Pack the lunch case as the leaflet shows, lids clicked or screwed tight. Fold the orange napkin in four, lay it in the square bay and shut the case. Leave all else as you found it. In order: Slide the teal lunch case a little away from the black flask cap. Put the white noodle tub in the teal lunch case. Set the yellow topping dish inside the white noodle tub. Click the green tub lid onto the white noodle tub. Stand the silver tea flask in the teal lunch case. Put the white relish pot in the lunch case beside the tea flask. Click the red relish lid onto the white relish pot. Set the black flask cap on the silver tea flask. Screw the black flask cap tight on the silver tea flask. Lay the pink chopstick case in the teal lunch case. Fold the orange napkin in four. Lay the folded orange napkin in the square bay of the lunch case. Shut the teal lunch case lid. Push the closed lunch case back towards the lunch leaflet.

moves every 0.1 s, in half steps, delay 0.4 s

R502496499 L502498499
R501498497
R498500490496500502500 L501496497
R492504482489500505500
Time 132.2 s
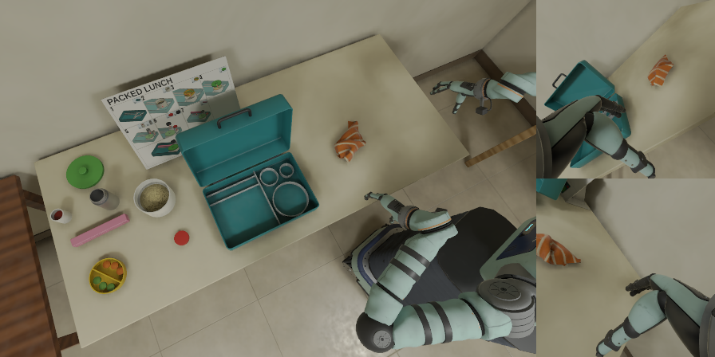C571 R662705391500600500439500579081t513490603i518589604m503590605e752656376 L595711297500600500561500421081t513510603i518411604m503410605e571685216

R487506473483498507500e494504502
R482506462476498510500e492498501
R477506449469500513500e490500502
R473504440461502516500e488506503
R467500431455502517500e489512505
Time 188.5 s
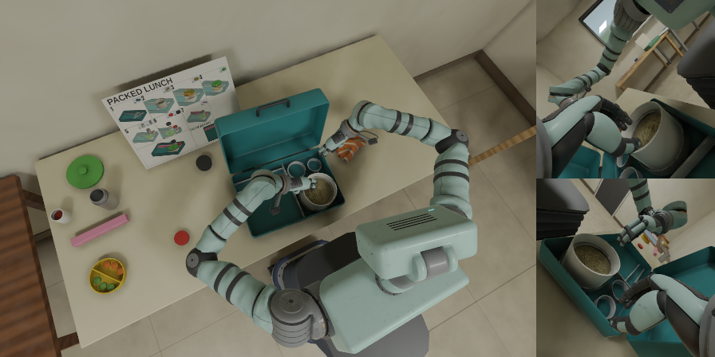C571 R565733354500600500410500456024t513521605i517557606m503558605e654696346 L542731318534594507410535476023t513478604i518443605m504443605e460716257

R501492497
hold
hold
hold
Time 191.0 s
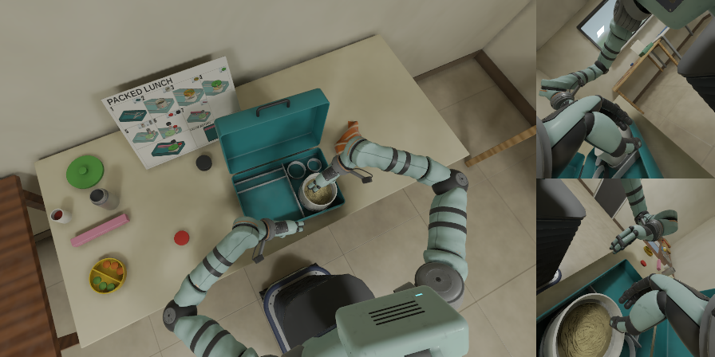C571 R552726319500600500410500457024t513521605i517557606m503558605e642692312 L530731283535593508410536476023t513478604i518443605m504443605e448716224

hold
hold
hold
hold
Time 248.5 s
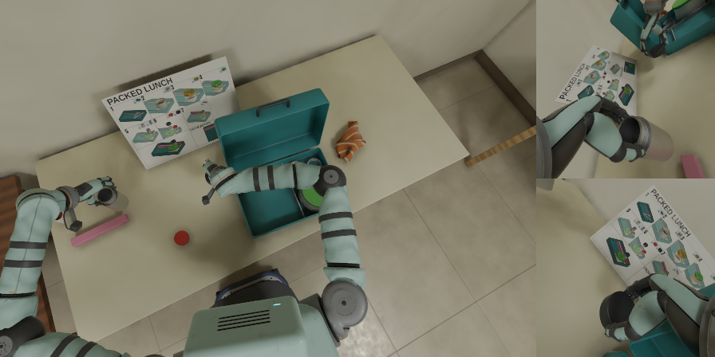C571 R463734329499600501443499582053t513509605i517575607m503574606e552681308 L386716307499600500449500414043t513489604i518434605m503434605e371677215

R604476515497464499500 L607488477499508498500
R601478525499464498500 L605488476499508498500
R598480533499464498500 L604486474500508500500
R597482540498466501500 L601486471500508500500
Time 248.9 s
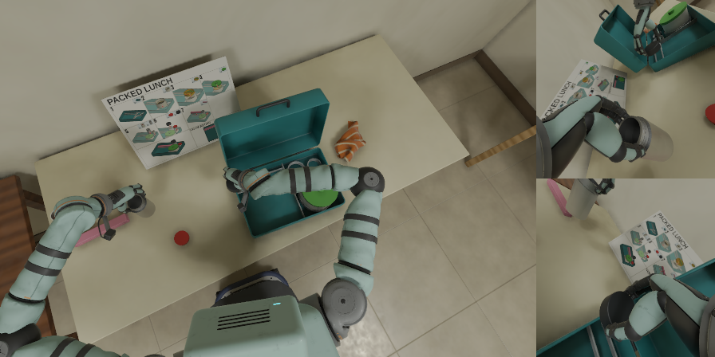C571 R483728322499600501424499565053t513509605i517575607m503574606e576676304 L409716302500600500445500416043t513489604i518434605m503434605e371675214

R596482544498466501500 L594486472499508498500
R593484546500466500500 L576488475501506497500e518488534
R583484543500468500500 L554492480501504497500
R567486537500474500500 L527494487
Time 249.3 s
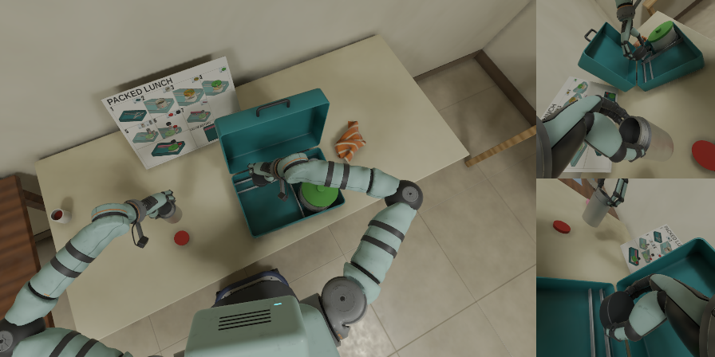C571 R506724327500600500409500541053t513509605i517575607m503574606e596673294 L432714297499600500440500420043t513489604i518434605m503434605e374674220

R548490526502482499500 L507496495500502500500
R525494513501490497500
hold
hold
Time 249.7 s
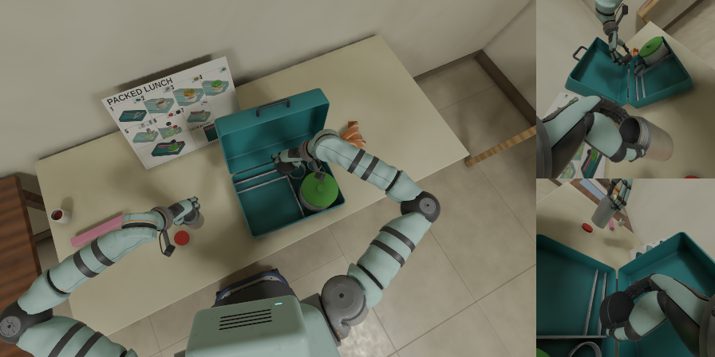C571 R526721337499600499401499517053t513509605i517575607m503574606e604673287 L450713292500600500437500422043t513489604i518434605m503434605e377671227

hold
hold
hold
R497496497 L497496497
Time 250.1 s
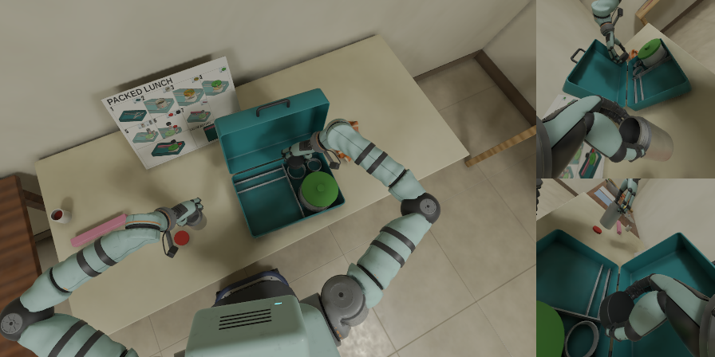C571 R533720341500600500400500508053t513509605i517575607m503574606e605674287 L451713291500600500436500423043t513489604i518434605m503434605e378671228

hold
hold
hold
B501498496
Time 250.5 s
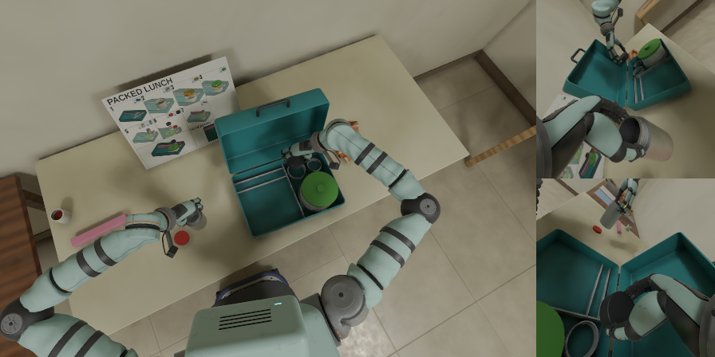C571 R533720341500600500400500508053t513509605i517575607m503574606e605674287 L450713291500600500436500423043t513489604i518434605m503434605e378671228

B503492482
L502498499 B505485465
B507478451
R510502502 B508474444
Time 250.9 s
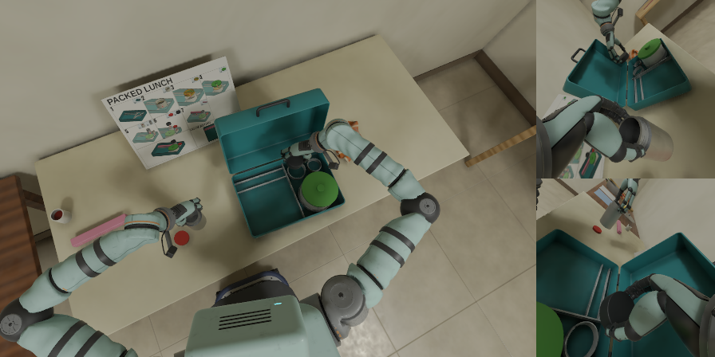C571 R532720341500600500400500508053t513509605i517575607m503574606e604674288 L450713291500600500436500423043t513489604i518434605m503434605e377671227

B508475444
B507478450
B505484463
B502492481
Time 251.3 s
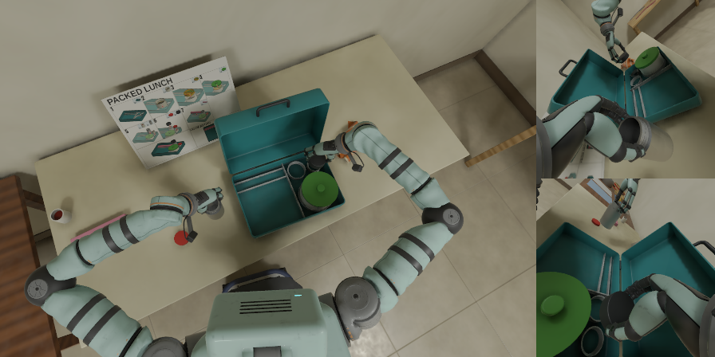C571 R556720342500600500402500520053t513509605i517575607m503574606e619674282 L469713302500600500427500431043t513489604i518434605m503434605e387671244

hold
hold
L497496499
hold
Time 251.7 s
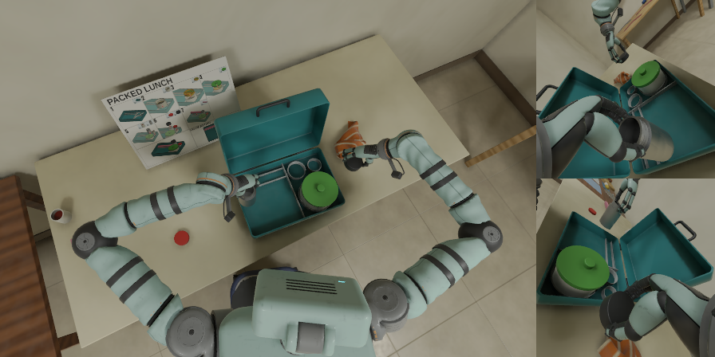C571 R585721339499600500406499533053t513509605i517575607m503574606e640674269 L493713312499600500419500442043t513489604i518434605m503434605e405671268

hold
hold
hold
Lm501513496
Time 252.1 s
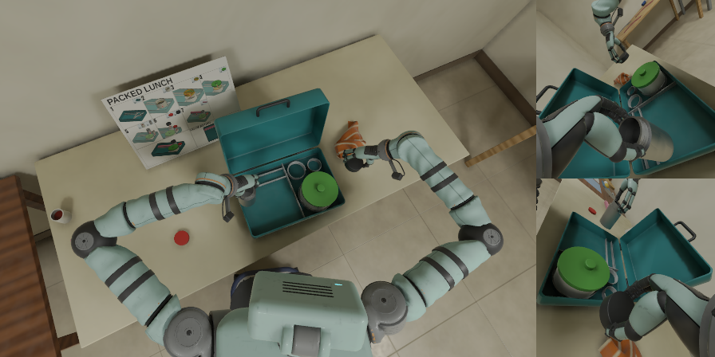C571 R584720339500600500406500533053t513509605i517575607m503574606e640674269 L492713311500600500419500442043t513489604i518434605m503434605e405671268

hold
hold
hold
hold
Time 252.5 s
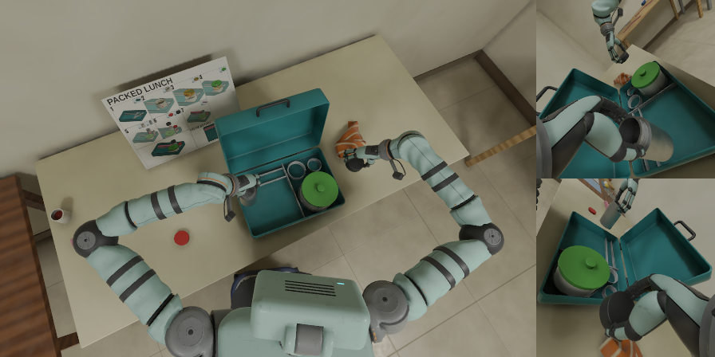C571 R584720339500600500406500533053t513509605i517575607m503574606e640674269 L492713312500600500419500442043t513489604i518434605m503434605e405671268

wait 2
L503496501
L523494519
L548494536
L568496550500502500500
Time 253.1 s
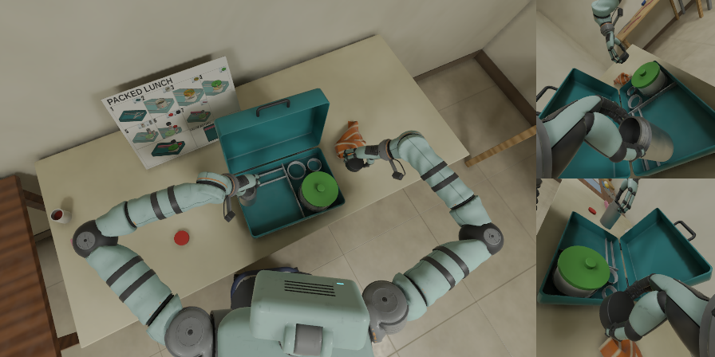C571 R584720339500600500406500533053t513509605i517575607m503574606e640674269 L492713312500600500419500442043t513489604i518434605m503434605e405671268

L582496557502506499500
L586496555504508498500
L587496553504510500500
L587494553503512501500
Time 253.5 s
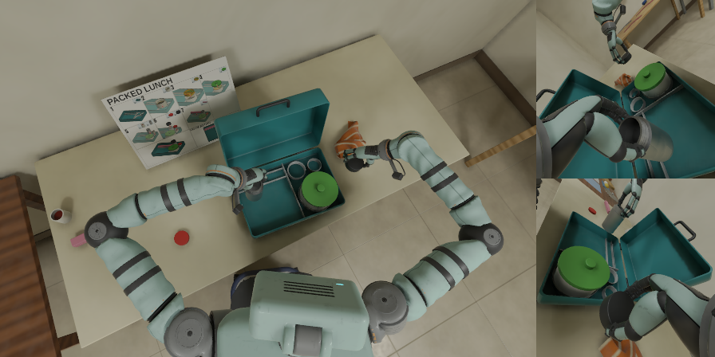C571 R584720339500600500406500533053t513509605i517575607m503574606e640674269 L499712318500600500419500442043t513489604i518434605m503434605e411672273

Rt503531493i499485500m502481496 L588494554504512498500
L583502554504512498500
L574512552504510498500
L550534536504508498500
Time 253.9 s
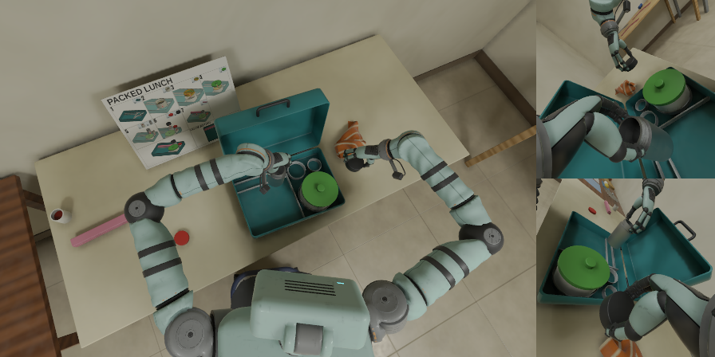C571 R584720339500600500406500533053t513509605i517575607m503574606e640674269 L521712332499600500414499449043t513489604i518434605m503434605e436674288

L524554516
L506552504
L499538498
L499522498
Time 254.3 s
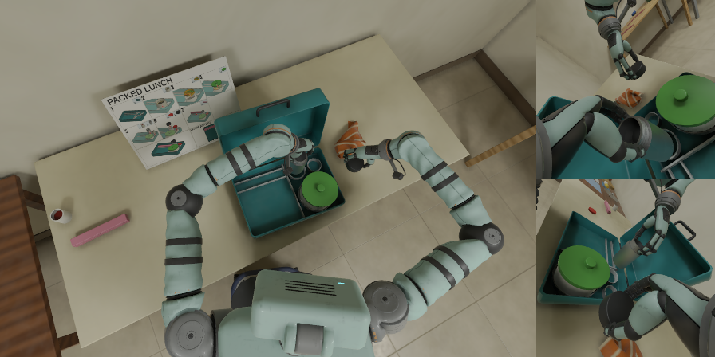C571 R584720339500600500406500533053t514509605i517575607m504574605e640674269 L536715343499600500410500455043t513489604i518434605m503434605e452677292

Rt500532492m501482496 L499510498
L498502496
L498498496
hold
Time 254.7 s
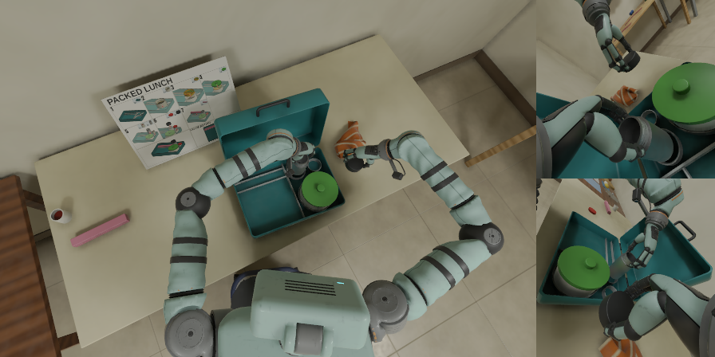C571 R584720339500600500406500533053t514509605i517575607m504574605e640674269 L538726344500600501410500456043t513489604i518434605m503434605e457684293

hold
L498496496
L498500496499502498500
L500504496
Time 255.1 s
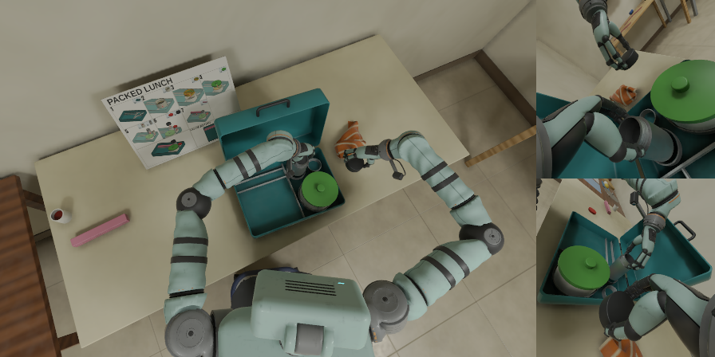C571 R584720339500600500406500533053t514509605i517575607m504574605e640674269 L538727344500600502410500456043t513489604i518434605m503434605e457686293

L498506496
L498504496
L498504496
L498506496
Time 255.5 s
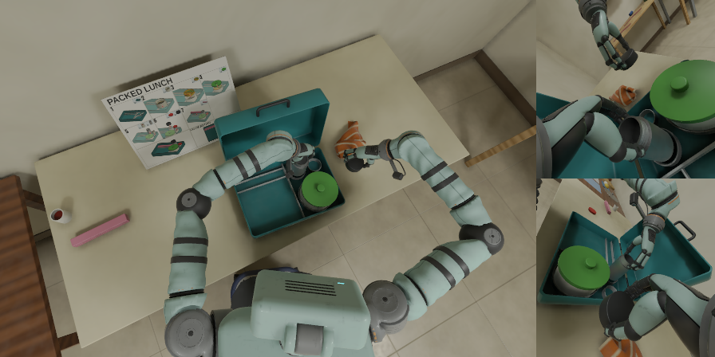C571 R584720339500600500406500533053t514509605i517575607m504574605e640674269 L538728344500600501410501457043t513489604i518434605m503434605e457687293

L498506496
L497506497
L497506497
L498506496
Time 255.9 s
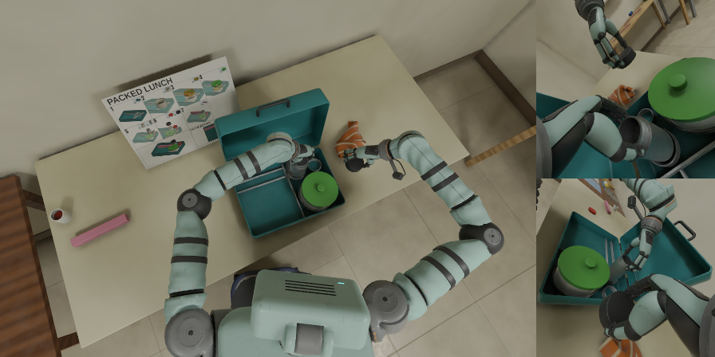C571 R584720339500600500406500533053t514509605i517575607m504574605e640674269 L538730344500600501410501457043t513489604i518434605m503434605e457687293

L498506496
L499506498
L499506498
L497504497
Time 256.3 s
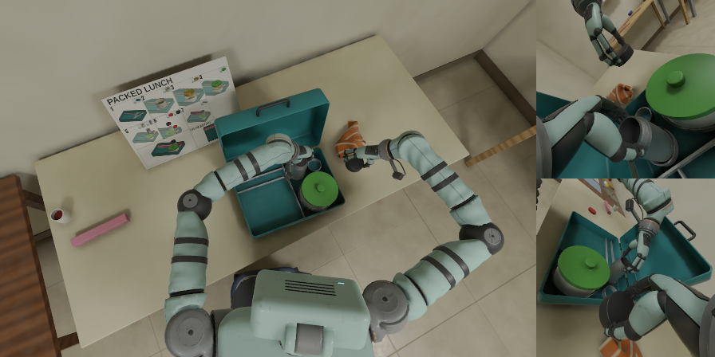C571 R584720339500600500406500533053t514509605i517575607m504574605e640674269 L538732344500600501410501457043t513489604i518434605m503434605e457689292

L497502497
hold
L498496496
Rt499532492
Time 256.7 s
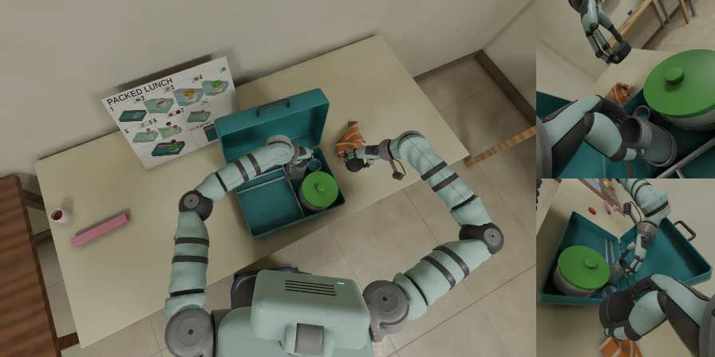C571 R584720339500600500406500533053t514509605i517575607m504574605e640674269 L539735344501600501410501457043t513489604i518434605m503434605e457691292

hold
hold
hold
hold
Lt504466491i498521495
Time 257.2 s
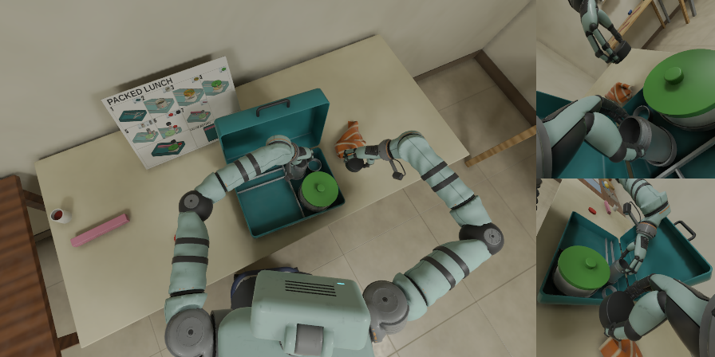C571 R584720339500600500406500533053t513509605i517575607m504574605e640674269 L539735344500600501410501457043t513489604i518434605m503434605e457691292

Rt502531493 Lt502483498i499510499m501506499
Lt500501500i501500500m500500501
L498496496i501499500m500499500
L498492496t500501500i500498500m500498500
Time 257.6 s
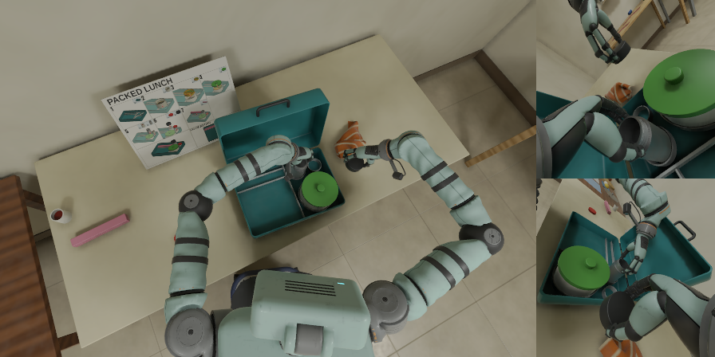C571 R584720339500600500406500533053t512509604i517575607m504574605e640674269 L539735344500600501410501457043t513489604i518434605m503434605e457691292

L497476497t500501500i500498500m500498500
L497460497t500502500i500497500m500497500
Rt503532493i499486500m500482497 L498456496t500507500i500492500m500492500
L498458496t500505500i500495500m500494500
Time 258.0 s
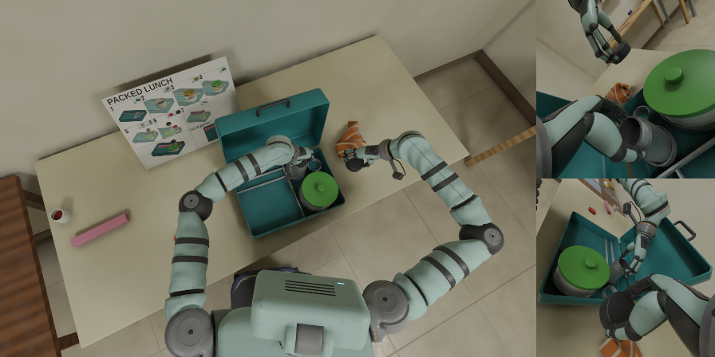C571 R584720339500600500406500533053t512509605i517574607m504574605e640674269 L539735344500600501410501457047t513492605i519432606m503432606e457690292

L499470498t500503500i499497500
L499484498
L498490496t500499500
hold
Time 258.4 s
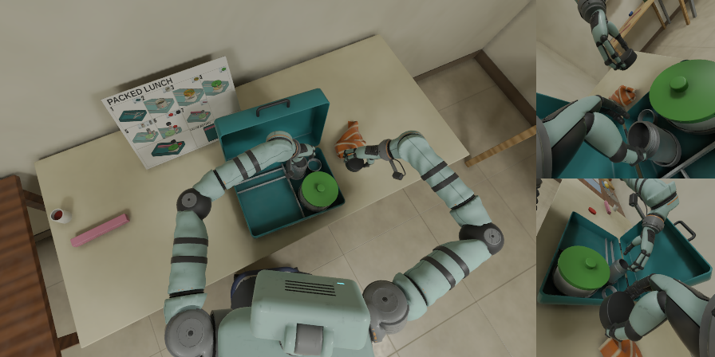C571 R584720339500600500406500533053t513509605i517575607m503574605e640674269 L539727344501600501410501457057t513496605i518427606m503427606e457687293

hold
hold
L471494482500488500500t500501500i500499500
L440490464500476500500
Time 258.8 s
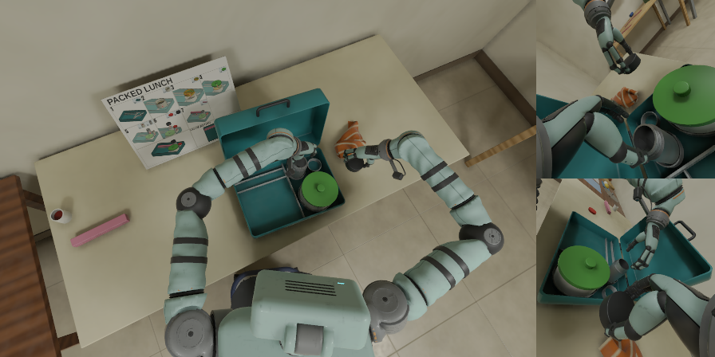C571 R584720339500600500406500533053t513509605i517575607m503574605e640674269 L539724344500600501410501457059t513497605i518425606m503425606e457685293

L418490454500470500500
L407492448498466501500
L403492449497464499500
L402492452497462499500
L399494455498462501500
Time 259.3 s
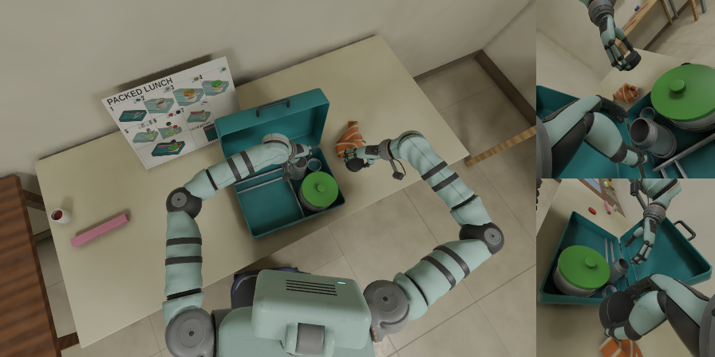C571 R584720339500600500406500533053t513509605i517575607m503574605e640674269 L533723341500600502414501449060t513497605i518425606m503425606e448683292

L399496460496464502500
L396496463496464502500
L395496466498464501500
L394498468498464501500
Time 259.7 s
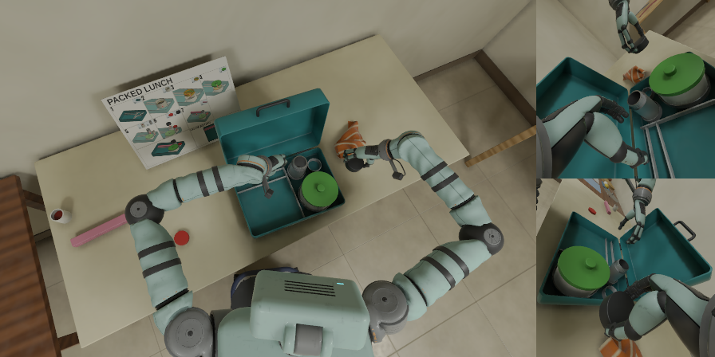C571 R584720339500600500406500533053t513509605i517575607m503574605e640674269 L509722329501600502434502425060t513497605i518425606m503425606e421676282

L393500473499464503500
L394502479499464503500
L392502484498464501500
L391504489498464501500
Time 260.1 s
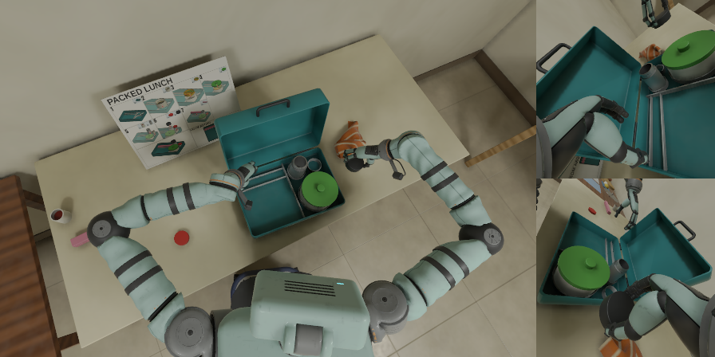C571 R584720339500600500406500533053t513509605i517575607m503574605e640674269 L489722322501600501454501411060t513497605i518425606m503425606e409673272

L391506493499464503500e468482438
L391506498499464503500
L392506502500464500500
L393506503500464500500
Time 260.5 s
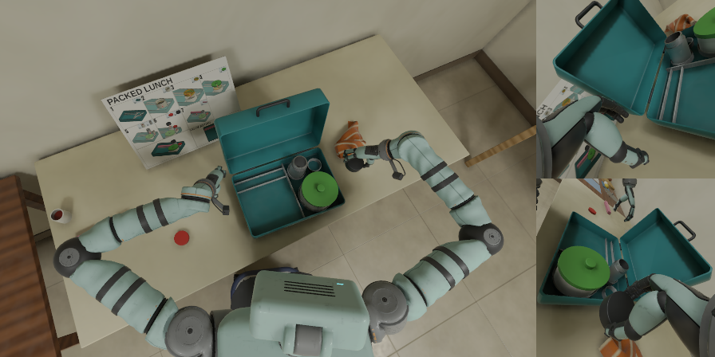C571 R584720339500600500406500533053t513509605i517575607m503574605e640674269 L466723318501600501480501402060t512497605i518425606m503425606e396670256

L394506505500464500500
L395508507501464502500
L395510509499466503500
L395508509498466501500
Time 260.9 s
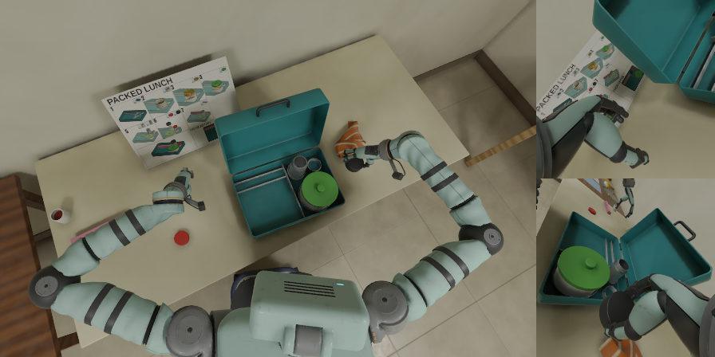C571 R584720339500600500406500533053t513509605i517575607m503574605e640674269 L441725318501600501508501400060t512497605i518425606m503425606e390667242

L395508509501466502500
L397508508501466502500
L395508507501466502500
L394506505501466502500
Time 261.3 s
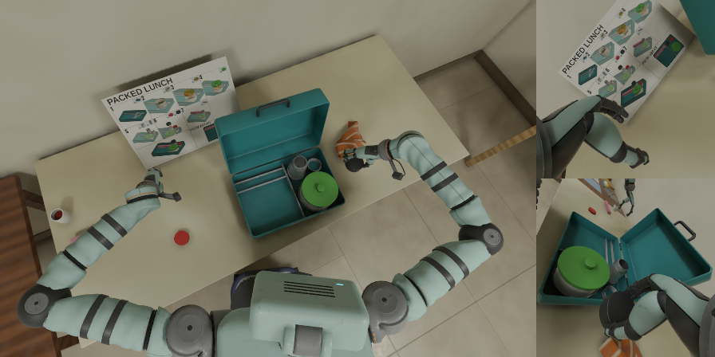C571 R584720339500600500406500533053t513509605i517575607m503574605e640674269 L418727320501600500534500406060t513497605i518425606m503425606e388667234

L394506501501464502500
L396504496501466502500
L396502489501466502500e502504510
L397500482501466502500e503500512
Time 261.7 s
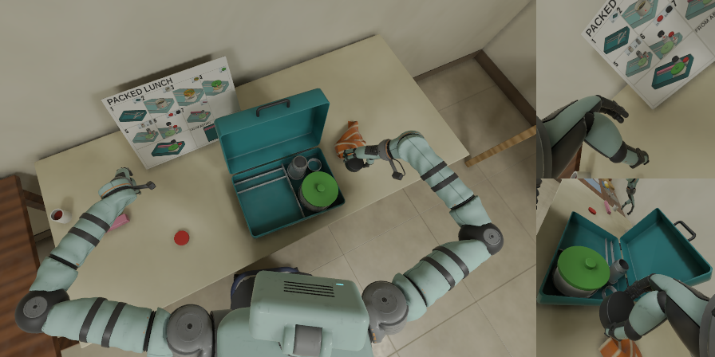C571 R584720339500600500406500533053t513509605i517575607m503574605e640674269 L394729322501600500558499418060t512497605i518425606m503425606e387667232

Rt500531492 L399496475501466502500e500508511
L401494465501466502500e500506506
L406494457501466502500e500504504
L410494451501466502500e498510501
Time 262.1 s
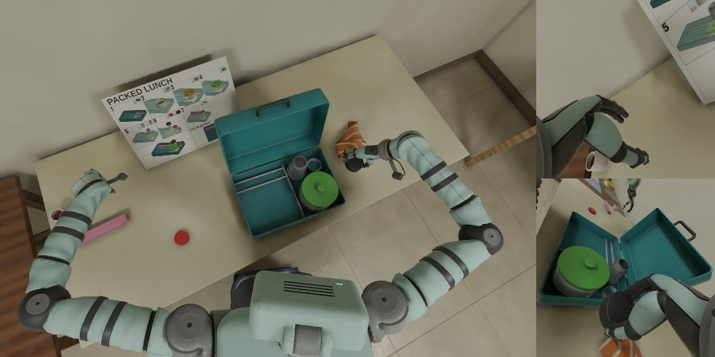C571 R584720339500600500406500533053t513509605i517575607m503574605e640674269 L370731321501600500577499437060t513497605i518425606m503425606e387669233

L414496445500466500500e499510503
L422504437498468501500
L433514439499470503500
L460526460501480502500
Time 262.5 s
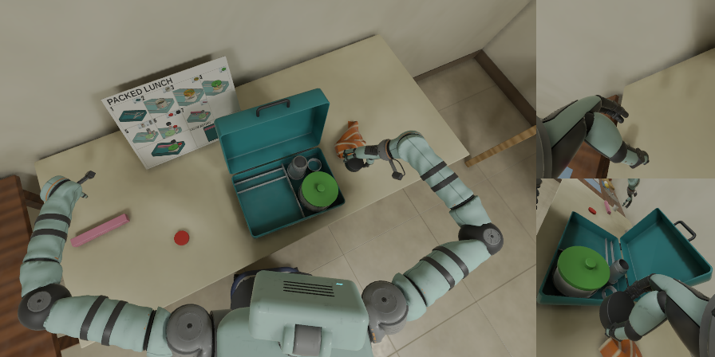C571 R584720339500600500406500533053t513509605i517575607m503574605e640674269 L347731314501600500591499459060t512497605i518425606m503425606e387669233

L487532484500490500500
L498524494
L501510497
L502502499
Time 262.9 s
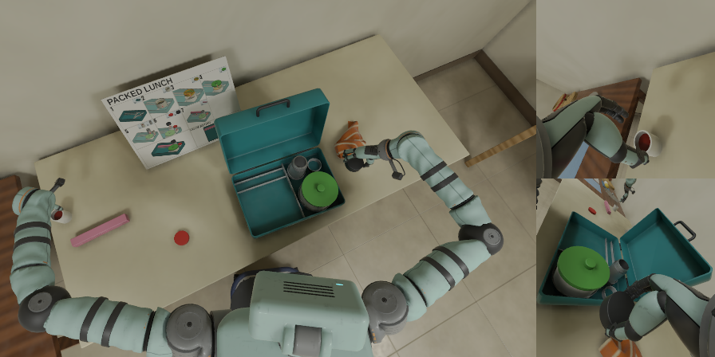C571 R584720339500600500406500533053t512509605i517575607m503574605e640674269 L328733300501600500599499485060t512497605i518425606m503425606e387671232

hold
hold
hold
hold
